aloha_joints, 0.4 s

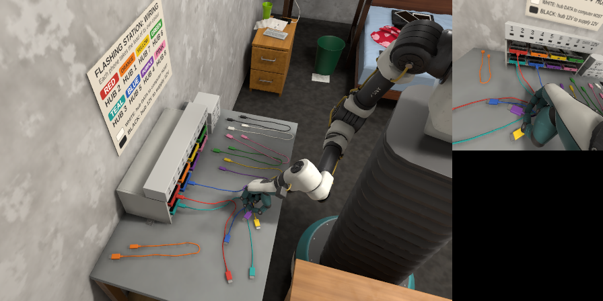R joints -15 16 104 -27 -75 114, 348 -422 851, 43 -4 -90, -8 -100 1, 0, tips 17 37 107, 19 51 108, 7 45 63, -10 43 56, -22 42 51. Torso joints 437. Base. Camera 843 -213 1768, -56 -34 -76, -52 86 0
[-0.268, 0.285, 1.823, -0.468, -1.302, 1.983, 0.00, 0.017, 0.037, 0.107, 0.019, 0.051, 0.108, 0.007, 0.045, 0.063, -0.010, 0.043, 0.056, -0.022, 0.042, 0.051, 0.437, 0.000, 0.000, 0.000]

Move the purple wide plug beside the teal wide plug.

[-0.240, 0.182, 1.806, -0.428, -1.045, 1.623, 0.00, 0.020, 0.053, 0.097, 0.022, 0.037, 0.097, 0.007, 0.045, 0.063, -0.011, 0.043, 0.055, -0.022, 0.042, 0.051, 0.437, 0.000, 0.000, 0.000]
